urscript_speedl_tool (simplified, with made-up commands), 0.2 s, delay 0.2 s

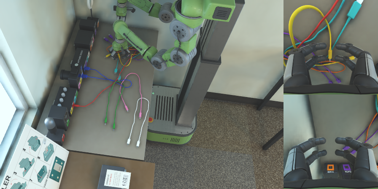R -43 1263 1445, 0 100 0, -11 0 -99, 21, tips 18 -18 131, 18 18 131, -18 18 131, -18 -18 131. L -43 1313 1181, -1 100 1, -95 0 -30, 20, tips 19 18 131, 18 -18 130, -18 -18 130, -18 18 131. Base. Camera 1337, 6 82 56, 100 -8 0

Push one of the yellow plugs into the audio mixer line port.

right: speedl(in_tool([0.000, 0.000, 0.000, 0.00, 0.00, 0.00]), a=5)
right: rq_move(213)
right: set_thumb([0.000, 0.000, 0.000])
right: set_index([0.000, 0.000, 0.000])
right: set_middle([0.000, 0.000, 0.000])
right: set_ring([0.000, 0.000, 0.000])
left: speedl(in_tool([0.000, 0.000, 0.047, 0.00, 0.00, 0.00]), a=5)
left: rq_move(215)
left: set_thumb([0.000, 0.000, 0.000])
left: set_index([0.000, 0.000, 0.000])
left: set_middle([0.000, 0.000, 0.000])
left: set_ring([0.000, 0.000, 0.000])
set_base([0.000, 0.000, 0.00])
